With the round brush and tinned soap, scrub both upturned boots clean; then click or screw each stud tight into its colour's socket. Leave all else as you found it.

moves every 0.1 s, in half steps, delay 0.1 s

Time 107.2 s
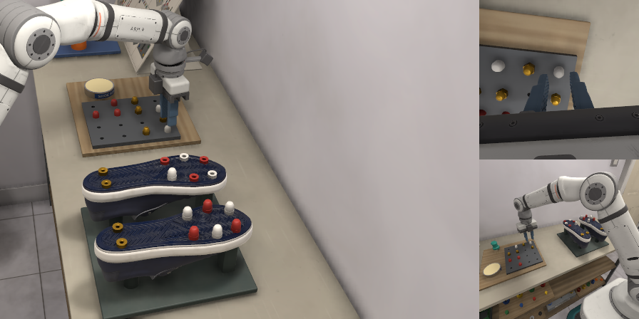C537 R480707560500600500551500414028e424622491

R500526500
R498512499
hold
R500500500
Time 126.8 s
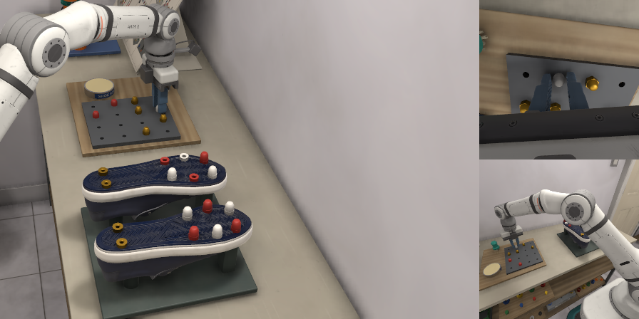C537 R472712582500600500552500414015e424634505

hold
hold
R498490499
R498474499
R503454486
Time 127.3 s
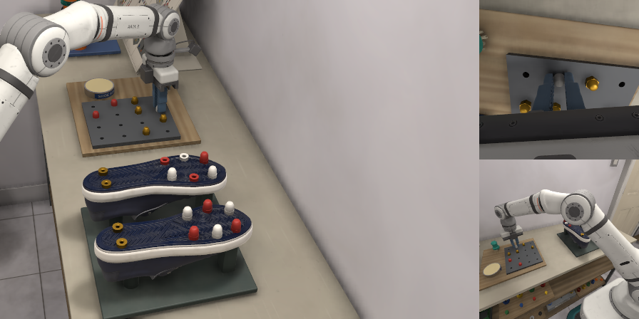C537 R472712582500600500552500414014e424634505

R511442459
R520438427
R524442407
R524450396
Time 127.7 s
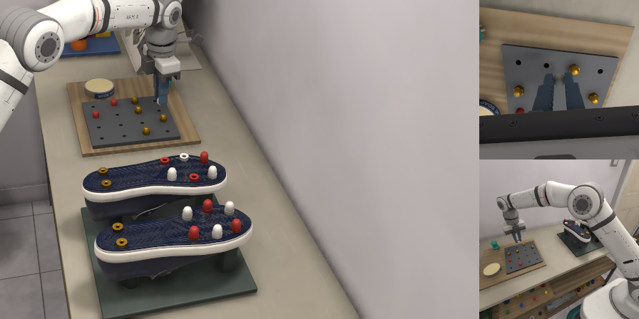C537 R474701574500600500552500414014e423627498

R526452393
R526452393
R528452393
R528452393
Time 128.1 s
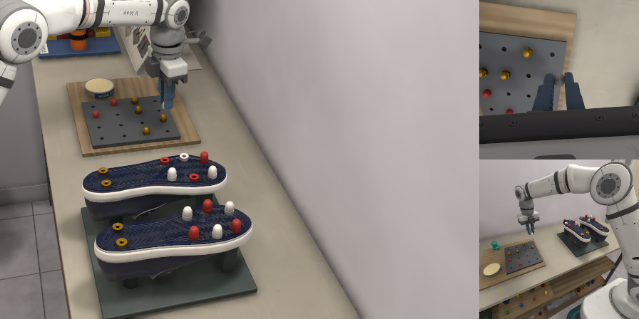C537 R479692553500600501552501414014e420616483

R526452393
R526452393
R526452393
R528454393
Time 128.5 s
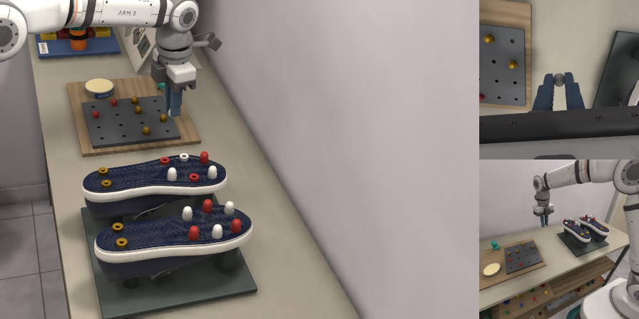C537 R485682532500600501552501414014e417609470

R527458391
R526470393
R525484399
R519500420497502501500
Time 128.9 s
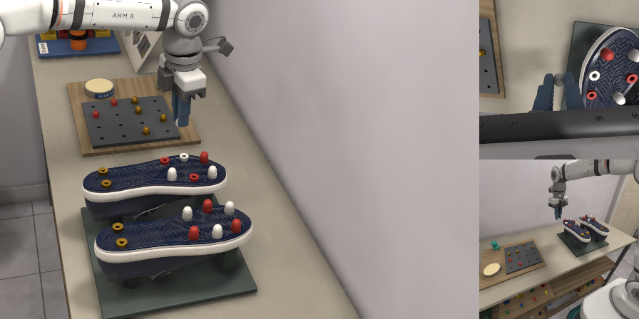C537 R490674510500600501552501414014e413604459

R512512448
R506514474
R504508491
hold
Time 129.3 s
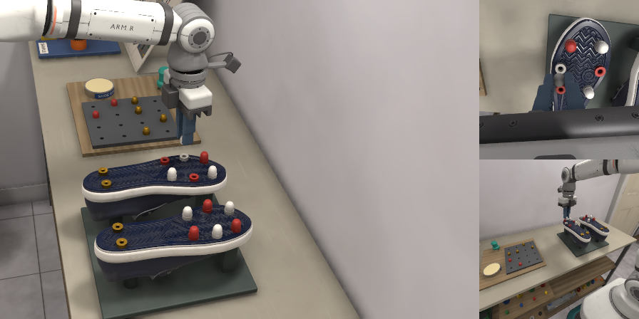C537 R493675498500600500551500414014e412603455

hold
hold
R500514500
R500526500
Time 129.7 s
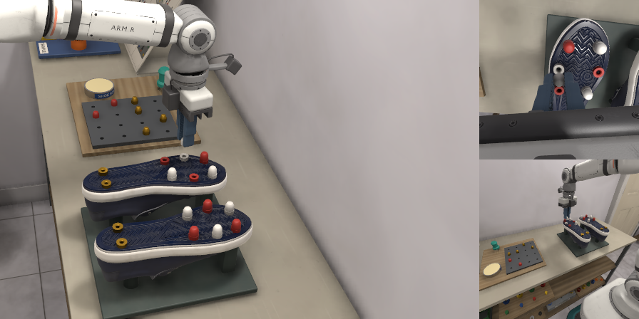C537 R493675498500600500551500414014e412603455

R500528500
R500520500
R498516499
R500516500
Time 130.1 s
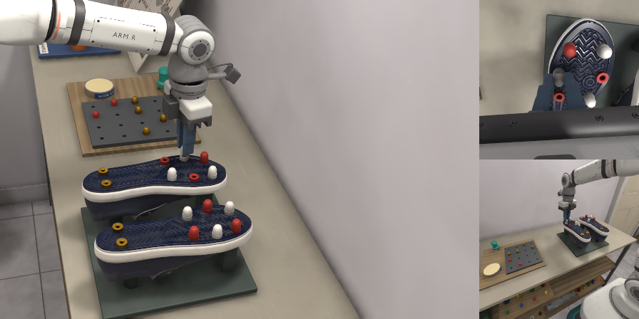C537 R493681498500600500551500414014e413604455

R500516500
R500520500
R500522500
R500528500
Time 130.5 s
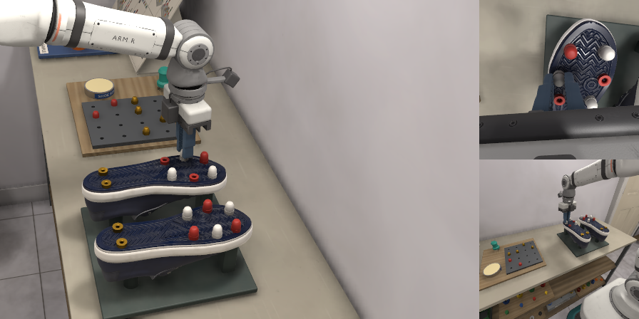C537 R493682498501600500551500414014e413604455

R500528500
R500526500
R500512500
R500500500
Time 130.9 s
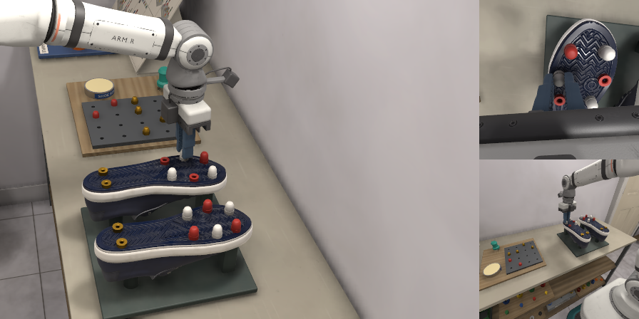C537 R493682498501600500551500414014e413604455

R500496500
hold
hold
R500496500500500500514
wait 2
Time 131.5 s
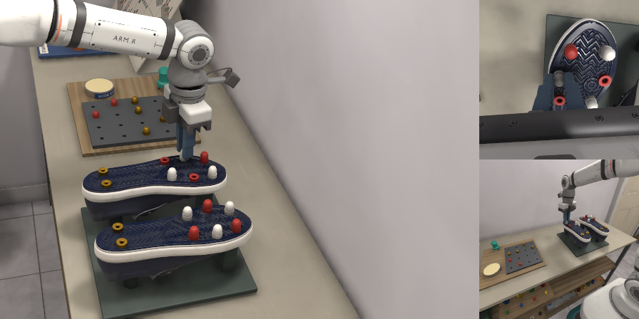C537 R493682498500600500551500414014e413604455

hold
hold
hold
R498496499
R500480500
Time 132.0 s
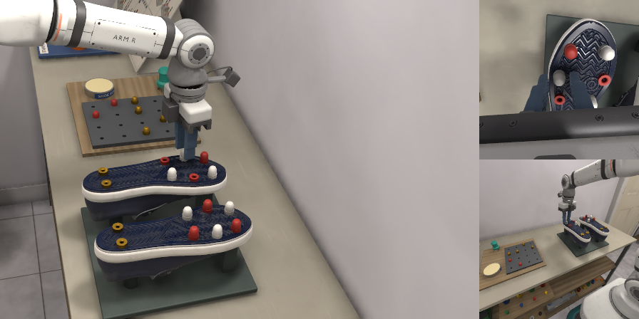C537 R493682498500600500551500414028e413604455

R496464504
R479462525
R456472552
R442494572
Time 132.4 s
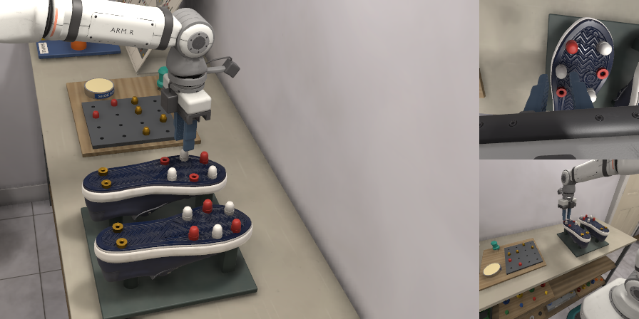C537 R492676499500600500551500414028e412603455

R436516580
R435530582
R433534581
R434536579
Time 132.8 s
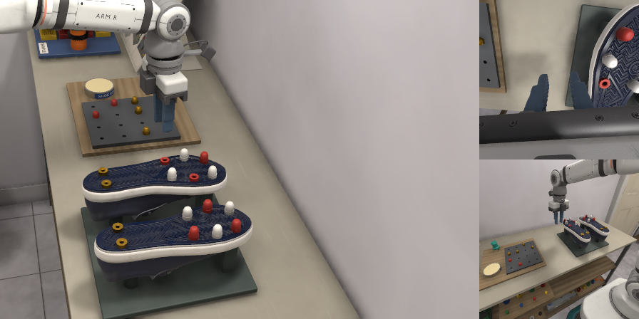C537 R479678515500600500551500414028e408603459

R434538579
R436538580
R436538580
R434538579
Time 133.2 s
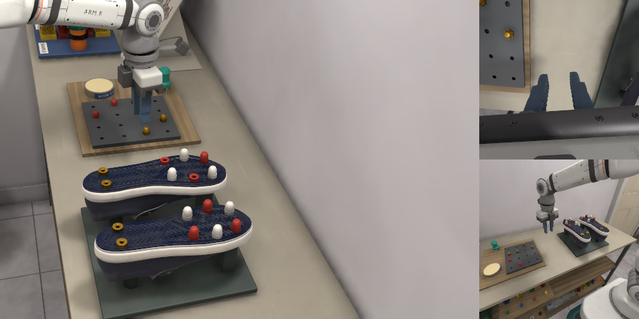C537 R466686531500600499551499414028e406604465

R436538580
R436538580
R436538580
R434538579
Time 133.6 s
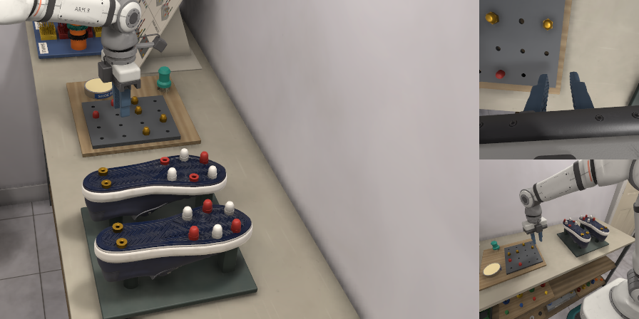C537 R453693547500600499551499414028e405606473

R435536577
R440536571
R448534564
R464530545502498501500
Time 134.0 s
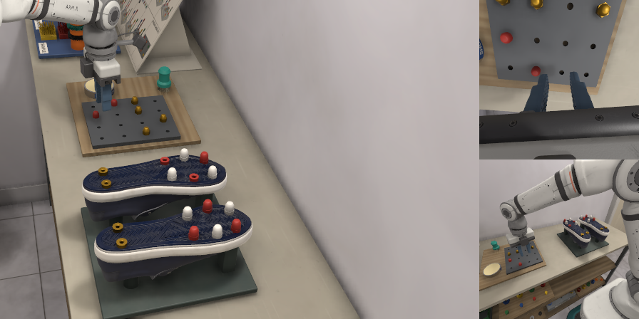C537 R440701563500600499551499414028e404611484

R480522526
R492512507
hold
R500500500
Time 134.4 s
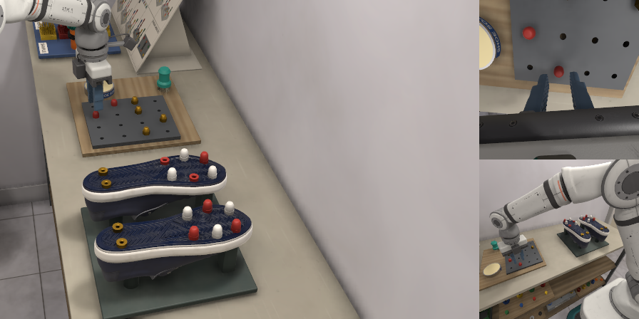C537 R435706569500600500552500414028e403613489

hold
hold
hold
R499516497
R498532499
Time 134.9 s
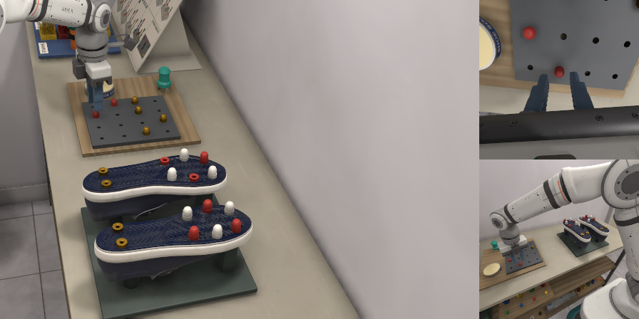C537 R435706569500600500552500414028e403613489

R500536500
R500524500
R501512498
R500504500
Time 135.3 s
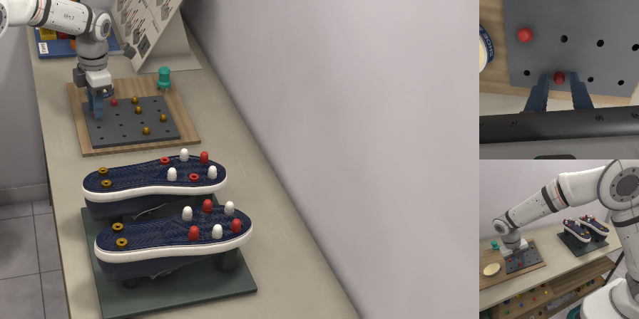C537 R435712569500600500551500414028e404615491

hold
hold
R500500500500500500472
hold
hold
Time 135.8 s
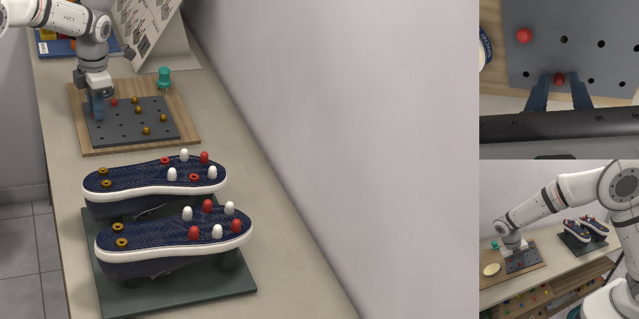C537 R435712569500600500551500414028e404615491

hold
hold
hold
R500490500
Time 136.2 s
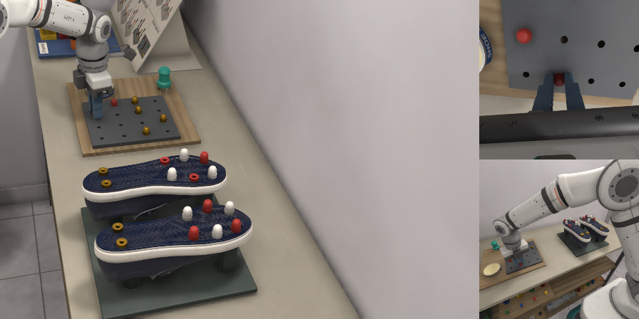C537 R435712569500600500551500414014e404615491

R500474500
R508456488
R523444467
R542440443
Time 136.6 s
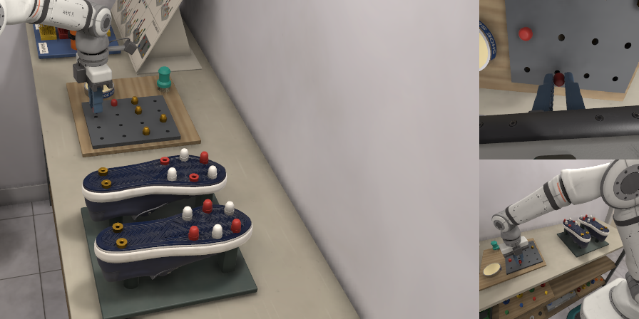C537 R436707568500600500552500414014e404613489

R555446425
R562454415
R565456414
R563456413
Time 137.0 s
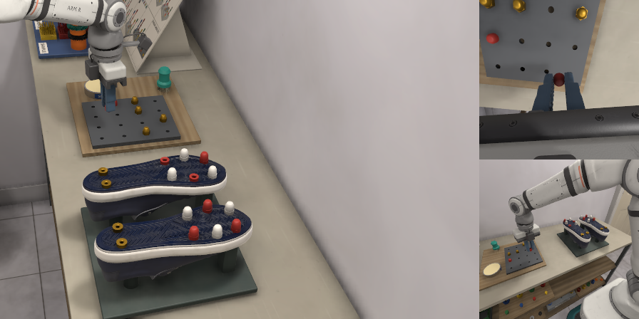C537 R447696552499600501552501414014e404608477

R563456413
R563456413
R565454414
R565456414
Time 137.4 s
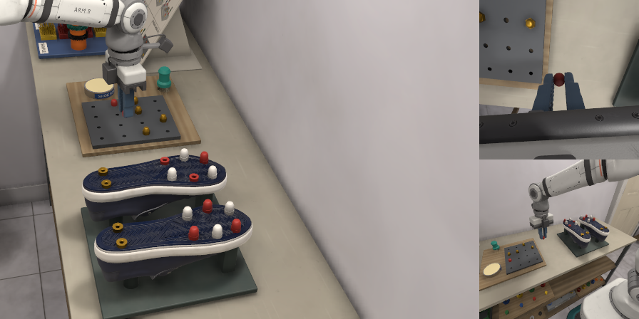C537 R460687535499600501552501414014e404604466

R565456414
R563456413
R563456413
R566462412
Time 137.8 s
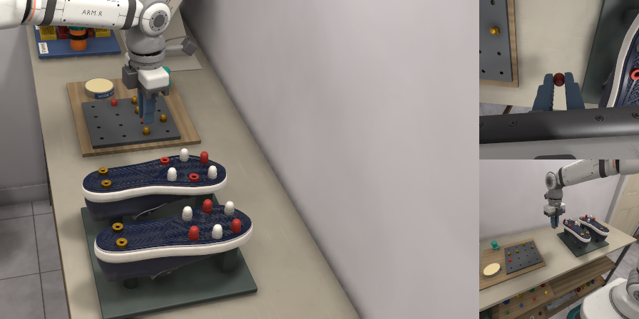C537 R473678517499600501552501414014e404602458

R567472410
R567482408
R568492407
R567502410
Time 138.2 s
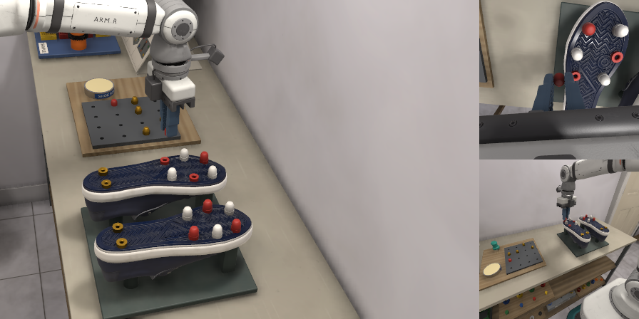C537 R486673499499600501552501414014e407602453

R560506418
R548508434
R532512458
R517514479
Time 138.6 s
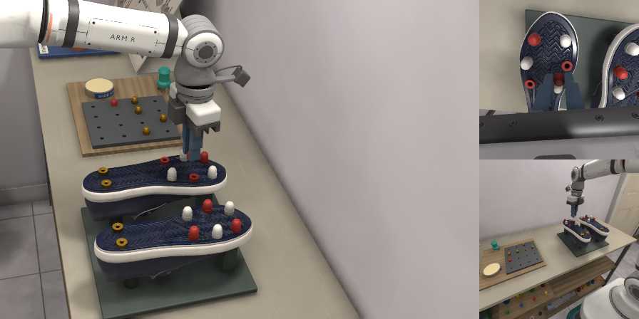C537 R498674484499600501552501414014e412603451

hold
R500502500498500499500
hold
hold
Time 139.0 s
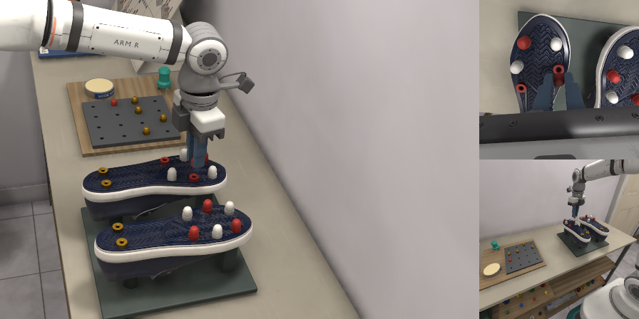C537 R499676482500600500552500414014e413603450

R500512500
R500524500
R500528500
R498522499
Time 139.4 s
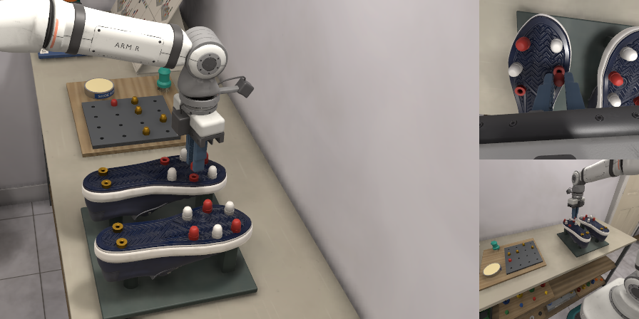C537 R499679482500600500552500414014e413603451

R498516499
R500516500
R500518500
R500518500
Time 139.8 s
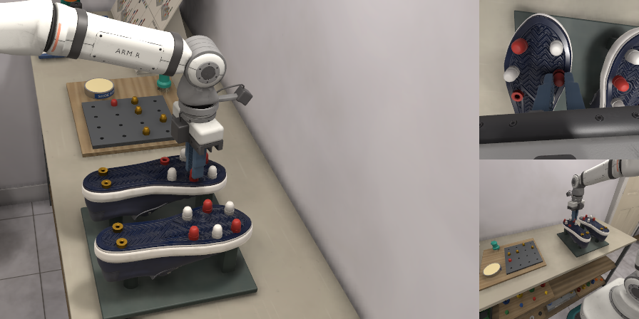C537 R499682482500600500552500414014e414603451

R500522500
R500530500
hold
R500526500
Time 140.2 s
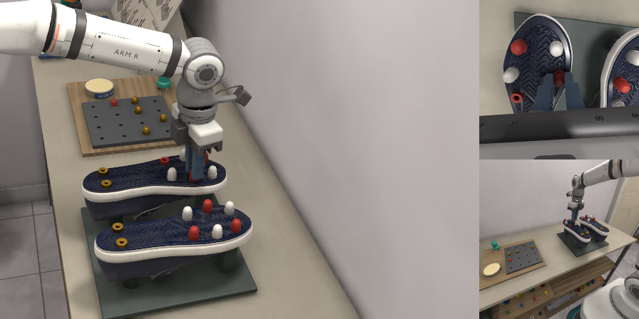C537 R499683482501600500552500414014e414603451

R500512500
R500500500
R500496500
hold
hold
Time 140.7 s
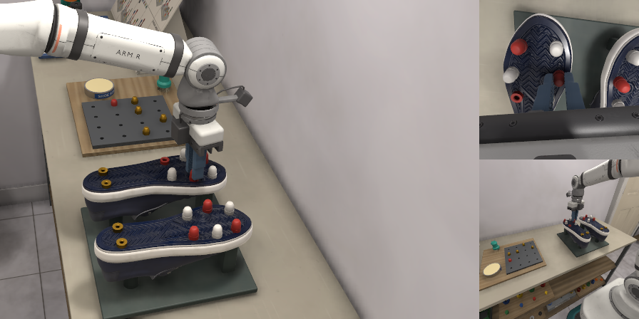C537 R499683482500600500552500414014e414604451

R500496500500500500514
hold
hold
hold
R500496500
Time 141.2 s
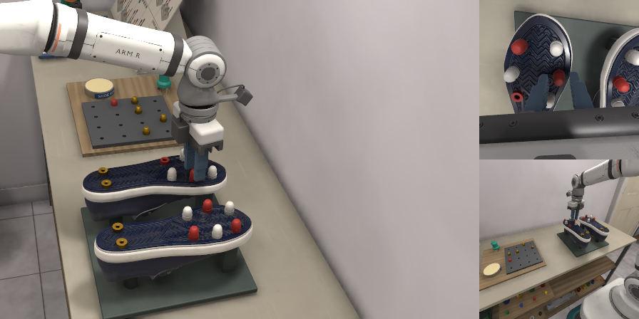C537 R499682482500600500552500414028e414603451

R498478499
R496462504
R481460535
R463470571
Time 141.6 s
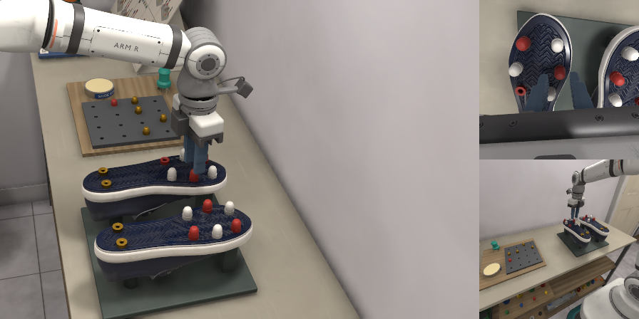C537 R498677483500600500552500414028e413603450

R449486595
R443498601
R442512605
R443520606
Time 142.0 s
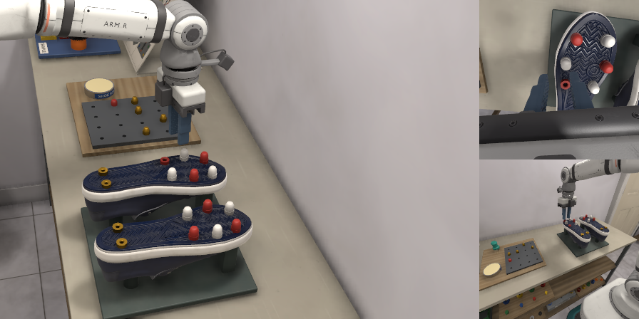C537 R488675502500600499552500414028e410603454

R444528604
R445534602
R445538602
R444538600
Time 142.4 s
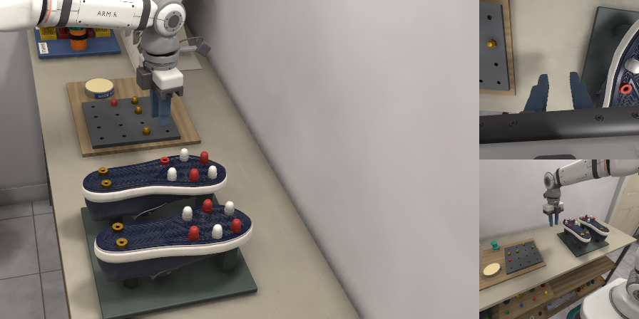C537 R477681523500600499552499414028e409604461

R444538600
R446538600
R445538602
R446538600
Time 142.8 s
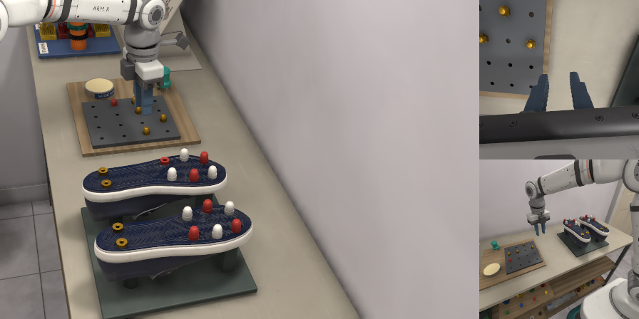C537 R466688543500600499551499414028e410607472

R446538600503500499500
R446538600
R444538600
R444538600
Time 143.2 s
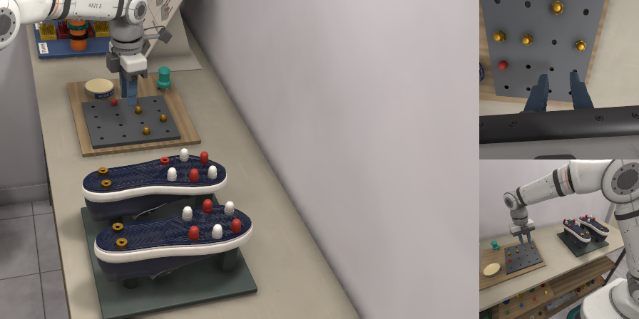C537 R455696564501600500551499414028e410613484

R450536593
R456534581
R470530557
R482524531
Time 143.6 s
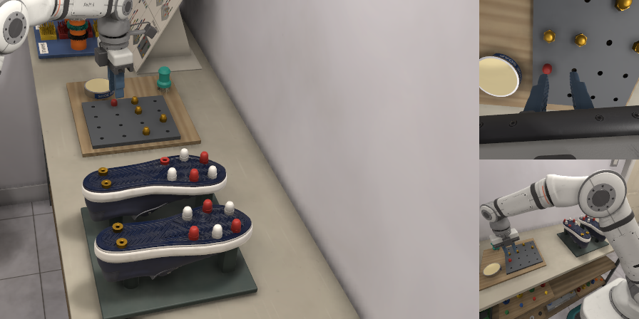C537 R445703581500600500551499414028e409621498

R494514513
hold
hold
hold
R500516500
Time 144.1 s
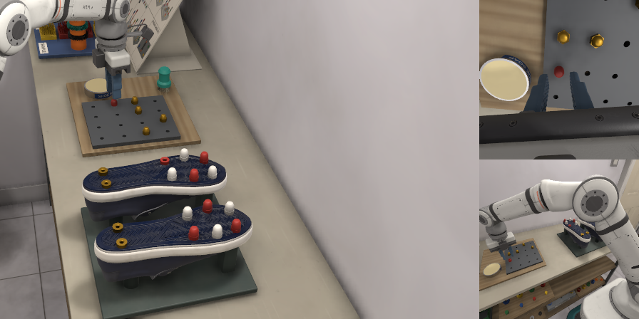C537 R444706584500600500551500414028e409624501

R500532500
R500534500
R500522500
R500510500
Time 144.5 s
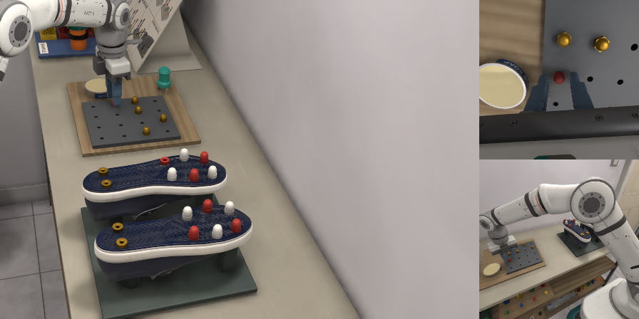C537 R444711584500600500551500414028e410625502

hold
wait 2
R498500499500500500472
hold
hold
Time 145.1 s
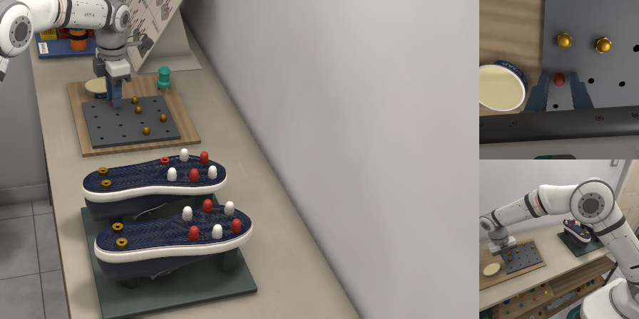C537 R444712584500600500551500414028e410625503

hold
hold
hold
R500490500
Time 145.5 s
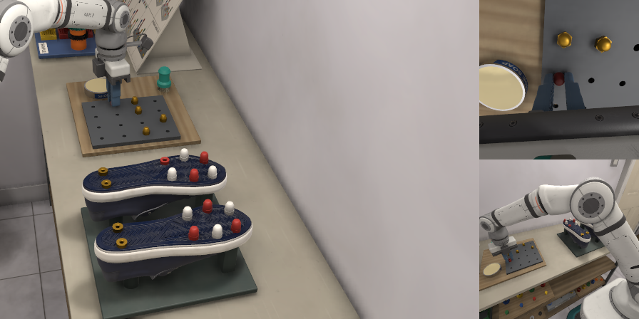C537 R444712584500600500551500414014e410625503

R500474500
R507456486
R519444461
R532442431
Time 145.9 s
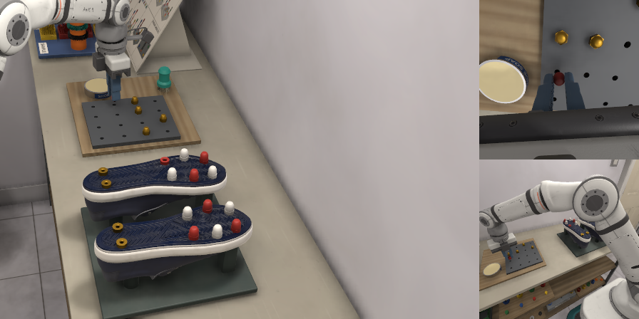C537 R445706582500600500551500414014e409624501

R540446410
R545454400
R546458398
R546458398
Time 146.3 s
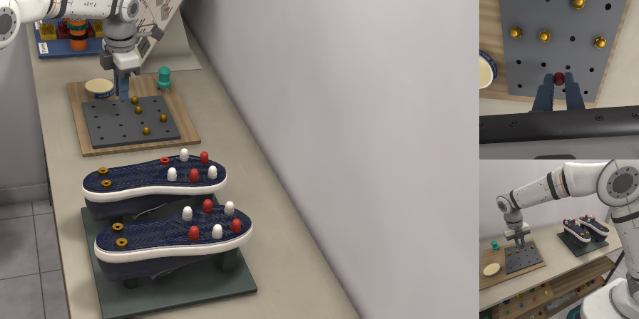C537 R453696564500600501551500414014e409614488

R544458397
R546458398
R546458398
R546456398
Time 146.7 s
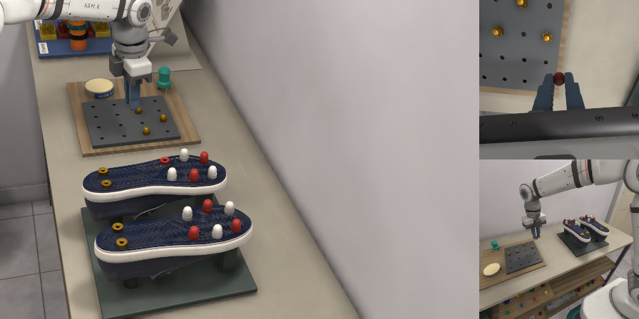C537 R462688544500600501551501414014e408607473

R544456397
R546456398
R546458398
R546460398
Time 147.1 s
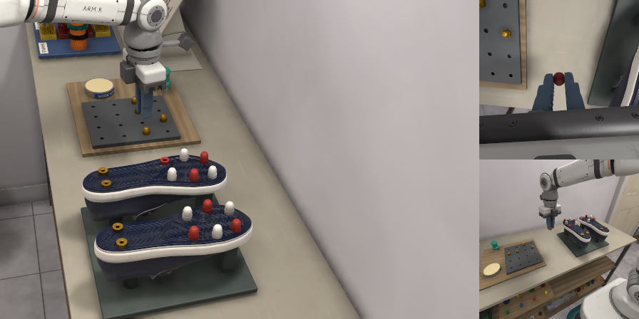C537 R471679523500600501551501414014e405603461

R547466396
R546478398497500501500
R543492403
R534504423
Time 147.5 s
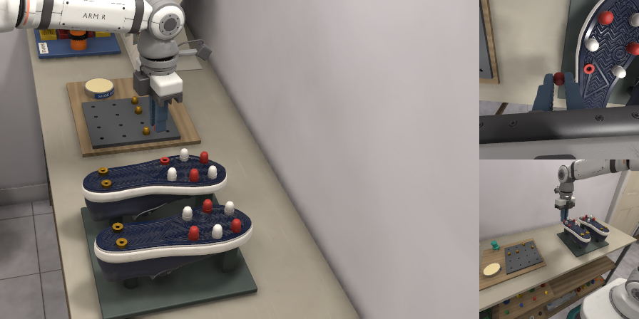C537 R480673502500600501552501414014e403601453

R522514451
R511514477
hold
R501502498
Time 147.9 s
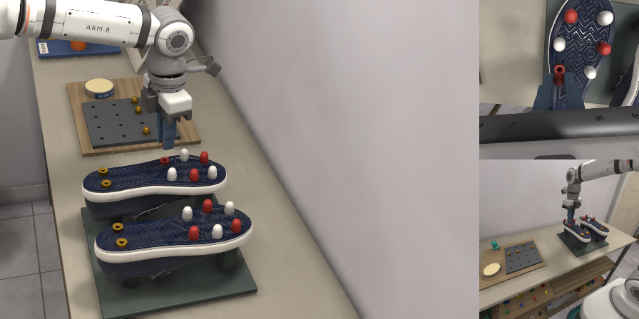C537 R484675493500600500552500414014e404601450

hold
hold
hold
R500514500
R500526500
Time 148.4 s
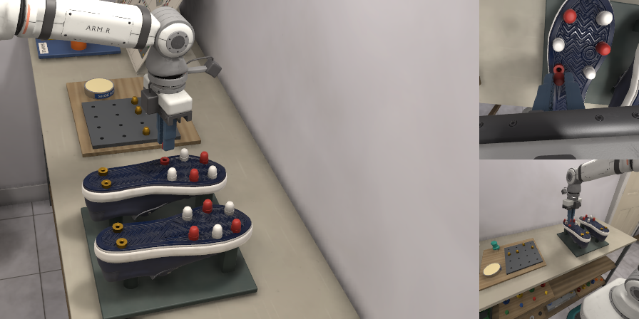C537 R484675493500600500551500414014e404601450

R498528499
R498520499
R498516499
R502516501
